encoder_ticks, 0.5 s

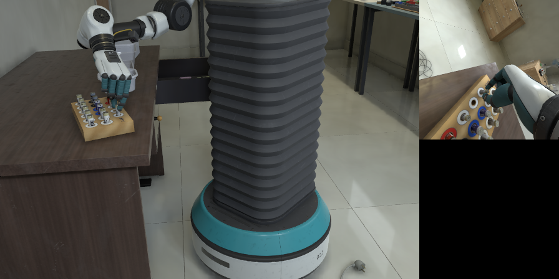R joints 35 2 59 -141 79 88, 566 -53 793, 20 -2 -98, 12 99 1, 3, tips 15 34 124, 16 58 125, 7 45 63, -10 43 56, -22 42 51. Torso joints 343. Base. Camera 1106 797 1141, -65 -63 -42, -68 73 -3
2443,2074,2724,440,2944,3054,3,15,34,124,16,58,125,7,45,63,-10,43,56,-22,42,51,343,0,0,2048

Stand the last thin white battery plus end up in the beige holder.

2450,2076,2773,435,2988,3087,6,15,32,124,15,62,125,7,44,68,-10,41,62,-22,40,55,343,0,0,2048
